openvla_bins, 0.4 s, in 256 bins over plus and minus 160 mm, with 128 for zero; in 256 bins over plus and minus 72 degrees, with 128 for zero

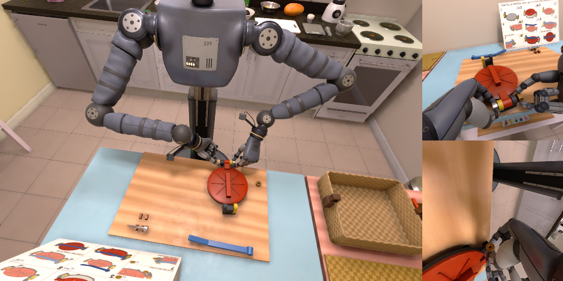R 24 90 868, 74 64 19, -5 -23 97, 8, tips 16 30 124, 15 63 125, 7 45 65, -10 42 58, -21 41 53. L 102 93 869, -54 54 65, 0 -77 64, 4, tips 15 -34 123, 16 -61 125, 7 -45 63, -10 -43 56, -22 -41 51. Camera 770, 5 -63 -77

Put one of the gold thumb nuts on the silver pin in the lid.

131 128 128 128 128 128 0 128 128 128 128 128 128 128 128 128 128 128 128 128 128 128 128 128 128 128 128 128 0 128 128 128 128 128 128 128 128 128 128 128 128 128 128 128
